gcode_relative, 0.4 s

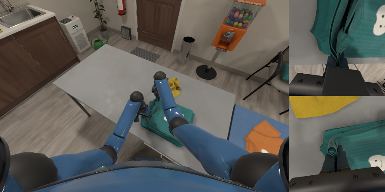R 592 -109 877, -3 -6 -100, -47 -88 7, 9. L 421 -15 877, -15 -26 -96, -44 -85 29, 9. Base. Head 0 56. Camera 101 0 1631, 56 0 -83, 0 -100 0

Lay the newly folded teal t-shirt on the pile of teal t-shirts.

T1 G91 G1 X1.0 Y1.5 Z-6.1 A-3.7 B2.3 C-0.1 S4.0
T2 G91 G1 X0.3 Y1.1 Z-6.3 A-2.7 B1.3 C-0.1 S4.9
